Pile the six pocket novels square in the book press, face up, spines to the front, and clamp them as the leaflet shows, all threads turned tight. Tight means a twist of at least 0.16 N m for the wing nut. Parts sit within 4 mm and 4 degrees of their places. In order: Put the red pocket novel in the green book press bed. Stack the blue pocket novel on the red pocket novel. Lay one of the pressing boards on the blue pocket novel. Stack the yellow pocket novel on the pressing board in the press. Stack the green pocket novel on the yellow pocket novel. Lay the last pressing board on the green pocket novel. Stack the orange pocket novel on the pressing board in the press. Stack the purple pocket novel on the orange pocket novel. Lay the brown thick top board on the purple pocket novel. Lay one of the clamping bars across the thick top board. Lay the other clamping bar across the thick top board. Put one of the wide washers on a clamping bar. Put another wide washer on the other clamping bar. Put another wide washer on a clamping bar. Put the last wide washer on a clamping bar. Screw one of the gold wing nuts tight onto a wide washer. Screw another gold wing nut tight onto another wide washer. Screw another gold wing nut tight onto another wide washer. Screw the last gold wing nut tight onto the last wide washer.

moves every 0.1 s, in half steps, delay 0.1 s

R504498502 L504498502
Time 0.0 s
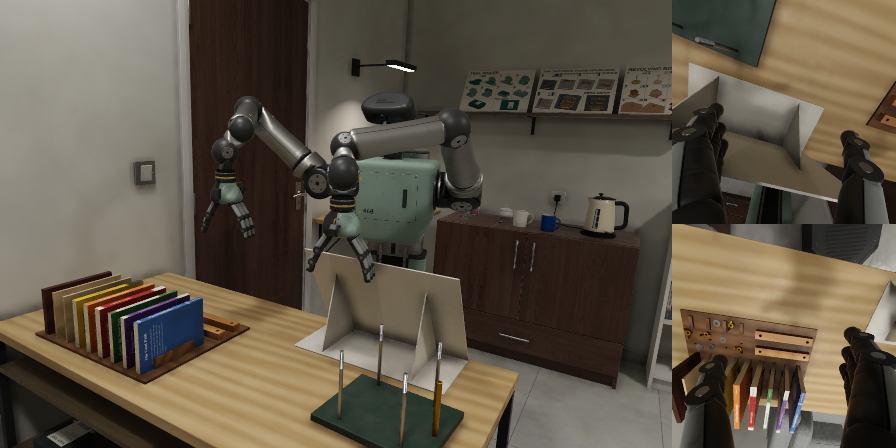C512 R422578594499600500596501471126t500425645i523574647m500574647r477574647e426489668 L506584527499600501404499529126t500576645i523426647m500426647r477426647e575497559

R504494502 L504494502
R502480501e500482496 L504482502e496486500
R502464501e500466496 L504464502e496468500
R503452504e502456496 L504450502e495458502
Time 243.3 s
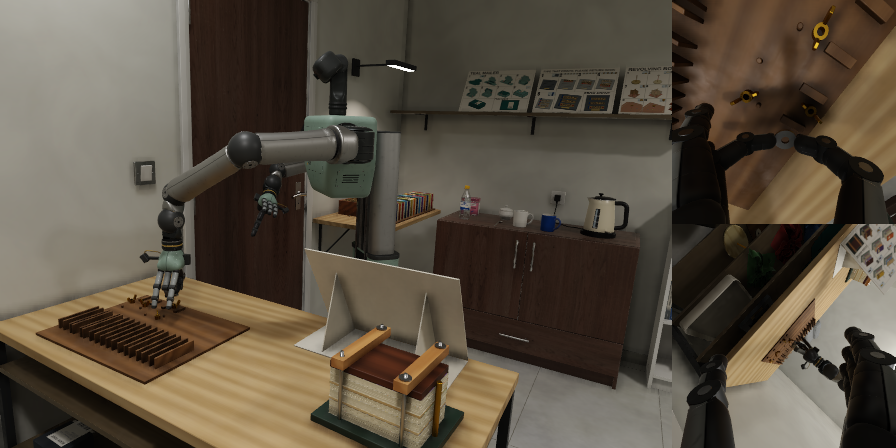C512 R429595709492556417551431449126t500424645i523574647m500574647r477574647e495538811 L383628591499600500505500600017t500519629i523418643m500484631r477412641e443516571

L576470426500472500500
L577470424500472500500
L577472424501474498500i500502501
L578472422501474498500
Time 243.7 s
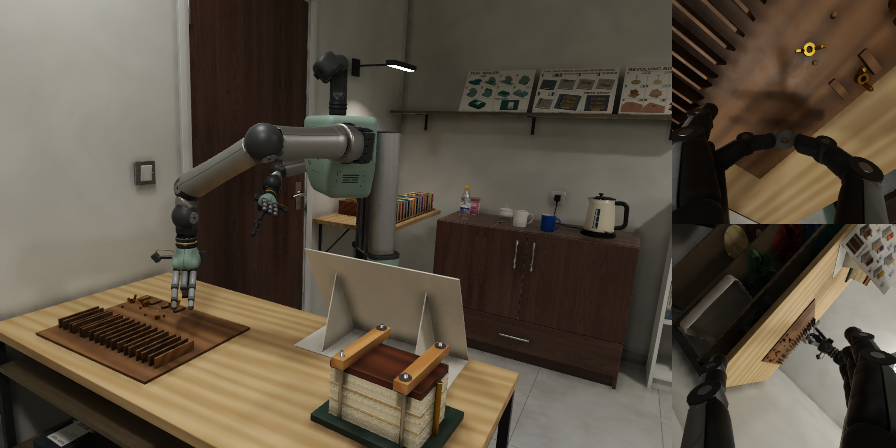C512 R429595709492556417551431449126t500424645i523574647m500574647r477574647e495538811 L399622575500600500484500599017t500519629i523421645m500484631r477412641e459510553

L577474424501472498500
L576474426500472500500
L577476424500474500500
L578476422500474500500
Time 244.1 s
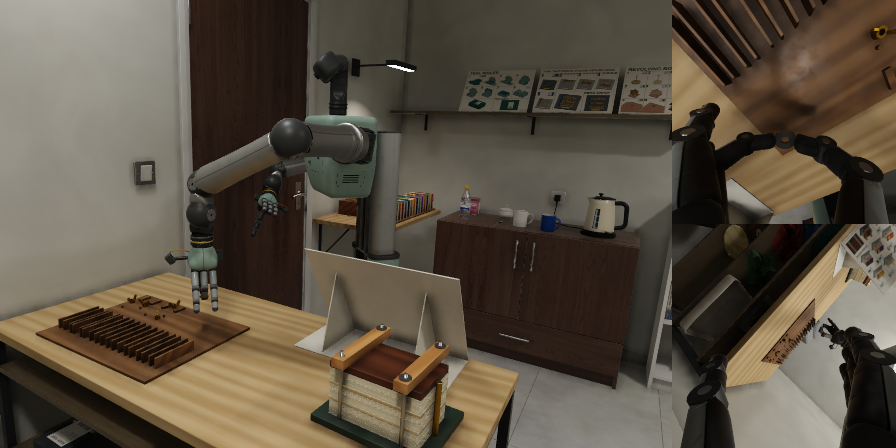C512 R429595709492556417551431449126t500424645i523574647m500574647r477574647e494538811 L415616558500600500464500593017t500519629i523423645m500484631r477412641e477507541

L580476423501472498500
L579476425501472498500
L578478427500474500500
L578478427498474499500
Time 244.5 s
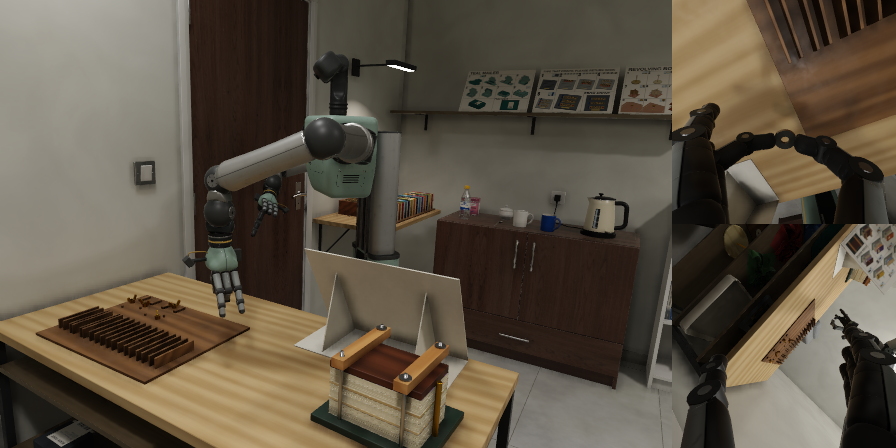C512 R429595709492556417551431449126t500424645i523574647m500574647r477574647e494538811 L432611540500600501446499584017t500519629i523423645m500484631r477412641e498506533

L576478426498472499500
L577478424500472500500
L577478424500472500500
L577480424501472498500
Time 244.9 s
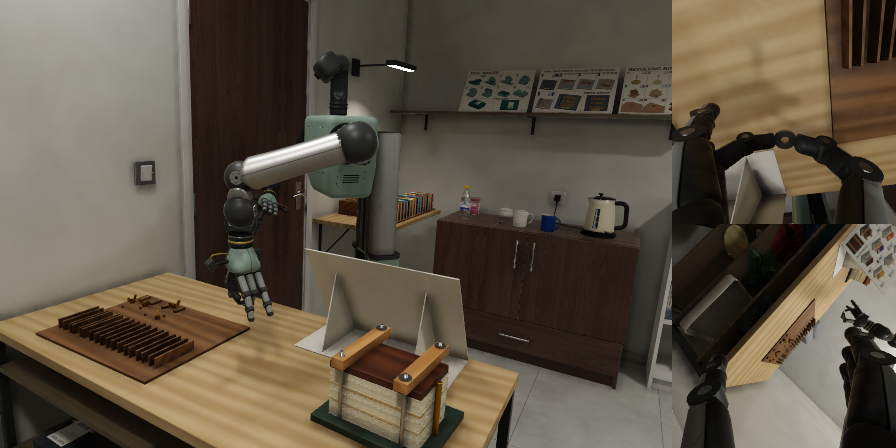C512 R429595709492556417551431449126t500424645i523574647m500574647r477574647e494538811 L448606523499600500430499571017t500519629i523423645m500484631r477412641e516508531

L577480424500474500500
L579482425500472500500
L576482426498472499500
L577482424498472499500
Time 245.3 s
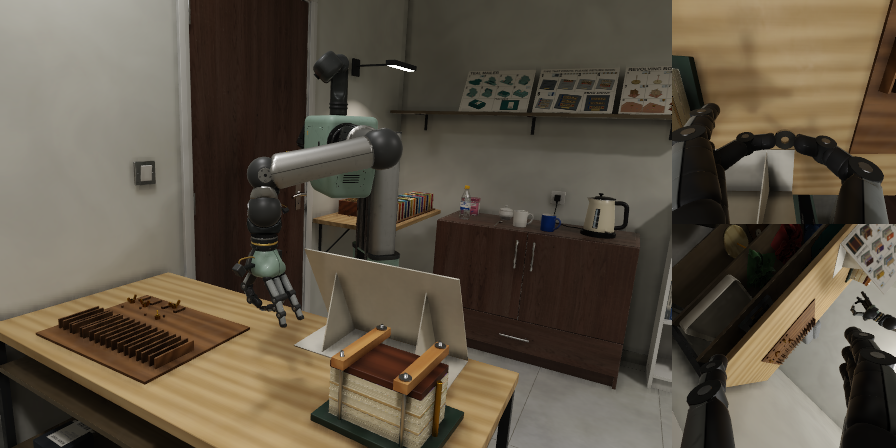C512 R429595709492556417551431449126t500424645i523574647m500574647r477574647e494538811 L465603506499600501416498555017t500519629i523423645m500484631r477412641e530511532

L579484425500472500500
L577484424499472502500
L579486425499474502500
L579486425499474502500
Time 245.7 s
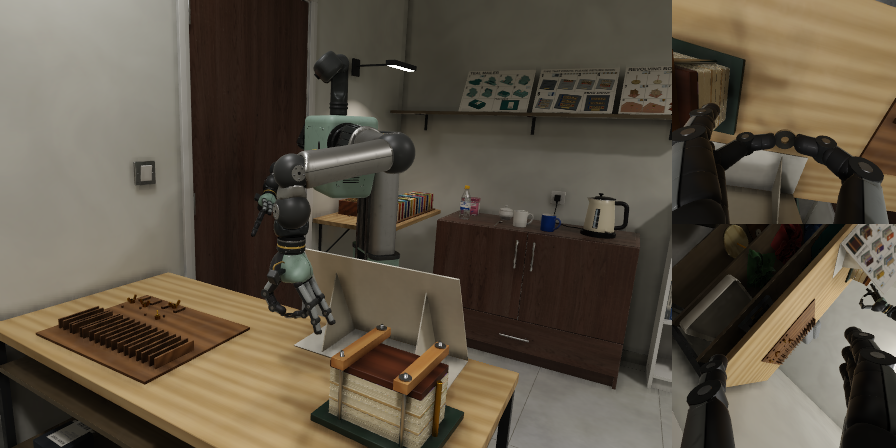C512 R429595709492556417551431449126t500424645i523574647m500574647r477574647e494538811 L481599489498600501407498536017t500519629i523423645m500484631r477412641e537513533

L578486427500472500500
L576486426500472500500
L573488429499474502500
L559500442497478501500e457492492
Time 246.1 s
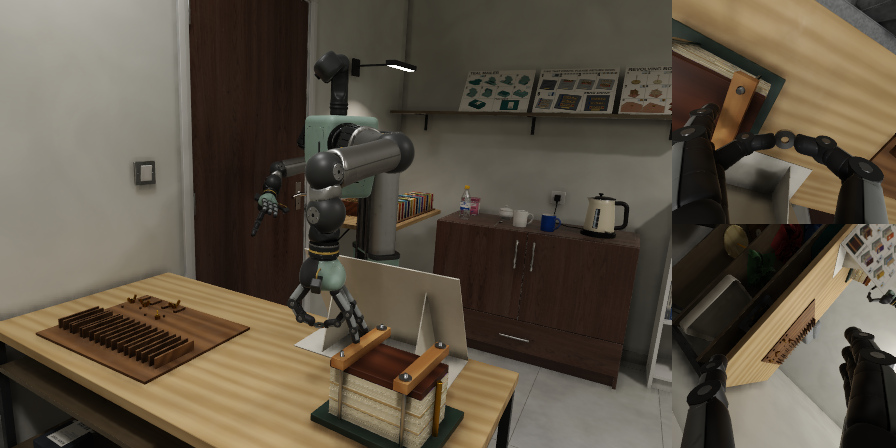C512 R429595709492556417551431448126t500424645i523574647m500574647r477574647e494538811 L498597471496600502401496516017t500519629i523423645m500484631r477412641e534512533

L542510460498484499500e454494493
L521508479498492499500
hold
hold
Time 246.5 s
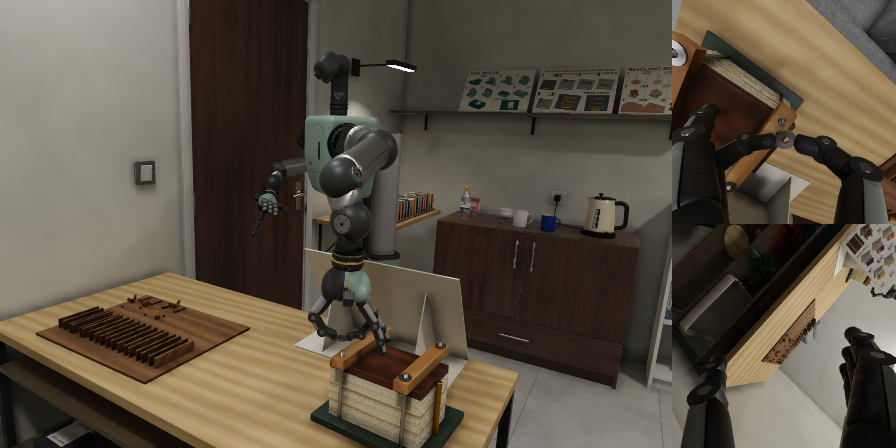C512 R429595708492556418551431448126t500424645i523574647m500574647r477574647e494538811 L507598462495600501400495504017t500519629i523423645m500484631r477412641e525512531

hold
hold
hold
hold
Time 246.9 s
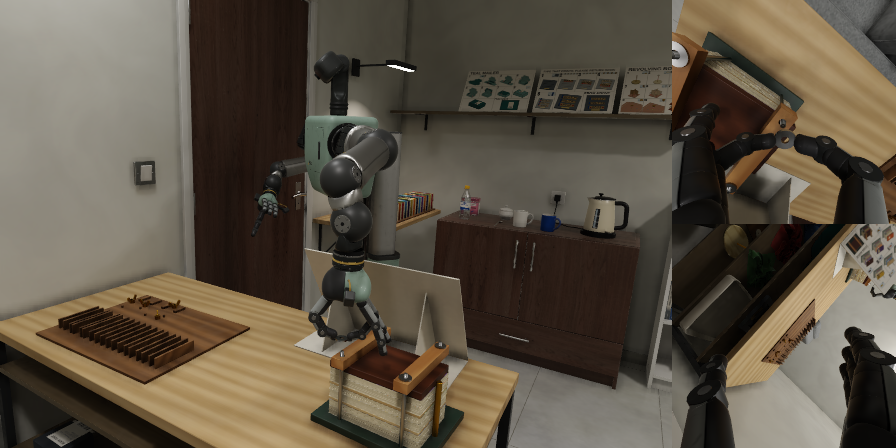C512 R429595708492556417551431448126t500424645i523574647m500574647r477574647e494538811 L507598462496600500400495504017t500519629i523423645m500484631r477412641e526511531

L497496505
hold
hold
hold
